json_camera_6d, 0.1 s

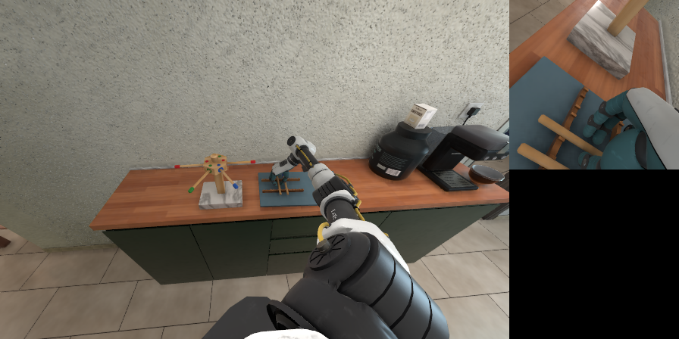R 124 70 871, 0 76 65, -100 2 -2, 16, tips 15 31 125, 23 63 125, 6 62 125, -10 40 66, -22 39 59. Base. Head -44 40. Camera 659, 0 -76 -65
{"arm": {"position": [0.124, 0.070, 0.871], "rotation": [0.030, 0.649, -0.760, -1.000, 0.023, -0.020], "gripper": 0.016, "thumb": [0.015, 0.031, 0.125], "index": [0.023, 0.063, 0.125], "middle": [0.006, 0.062, 0.125], "ring": [-0.010, 0.040, 0.066], "little": [-0.022, 0.039, 0.059]}, "base": [0.000, 0.000, 0.000], "head": [-0.768, 0.700]}

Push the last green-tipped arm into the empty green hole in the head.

{"arm": {"position": [0.124, 0.073, 0.874], "rotation": [0.031, 0.648, -0.761, -1.000, 0.023, -0.022], "gripper": 0.006, "thumb": [0.015, 0.037, 0.125], "index": [0.023, 0.059, 0.125], "middle": [0.006, 0.057, 0.125], "ring": [-0.010, 0.040, 0.066], "little": [-0.021, 0.039, 0.059]}, "base": [0.000, 0.000, 0.000], "head": [-0.768, 0.700]}
